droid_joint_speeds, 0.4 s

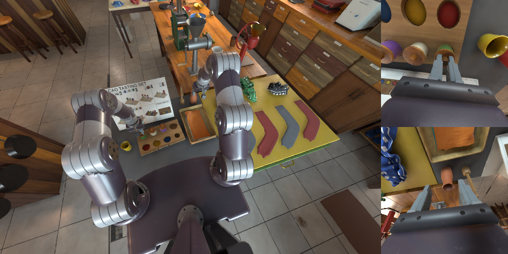R joints 9 44 12 82 7 21 -15, 602 -264 190, 35 -1 -94, 1 100 0, 66. L joints -1 42 32 82 0 23 0, 473 184 80, 1 0 -100, 1 100 0, 15. Torso joints 827. Base. Camera 7 -20 845, 47 -14 -87, -30 -96 0

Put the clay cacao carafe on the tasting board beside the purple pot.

[0.00, 0.00, 0.00, 0.00, 0.00, 0.00, 0.00, 0.30, 0.00, 0.00, 0.00, 0.00, 0.00, 0.00, 0.00, 0.66, 0.000, 0.000, 0.000, 0.000]
